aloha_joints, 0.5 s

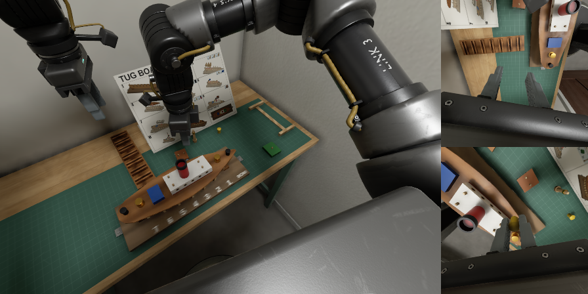R joints 112 6 -109 100 -70 18 -71, 492 -48 180, 0 1 -100, 96 -27 0, 17. L joints 130 13 -117 94 -70 38 -102, 530 130 317, 1 0 -100, -100 -1 -1, 40. Torso joints 710. Base. Camera 121 -25 599, 58 -20 -79, -33 -94 0
[2.277, 0.229, -2.050, 1.635, -1.227, 0.659, -1.774, 0.36, 1.949, 0.109, -1.897, 1.747, -1.221, 0.317, -1.238, 0.15, 0.710, 0.000, 0.000, 0.000]

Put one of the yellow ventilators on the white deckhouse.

[2.275, 0.225, -2.053, 1.628, -1.227, 0.661, -1.778, 0.36, 1.978, -0.065, -1.849, 1.829, -1.162, 0.317, -0.494, 0.00, 0.710, 0.000, 0.000, 0.000]
